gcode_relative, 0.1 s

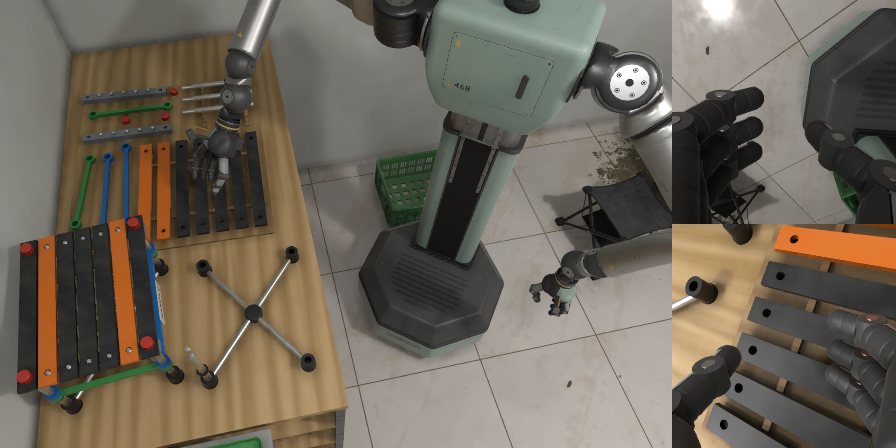R 416 -588 954, 64 -9 -76, -45 -85 -28, 63, tips 0 -41 145, 23 39 146, 0 39 146, -23 39 147. L 154 355 609, 0 0 -100, 0 -100 0, 30, tips 0 25 145, 23 -23 146, 0 -23 146, -23 -23 146. Base. Camera 1013 83 2050, -48 -24 -84, -45 89 0

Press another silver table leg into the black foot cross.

T1 G91 G1 X-22.5 Y-14.1 Z-0.5 A1.1 B2.7 C-1.1 S63.1
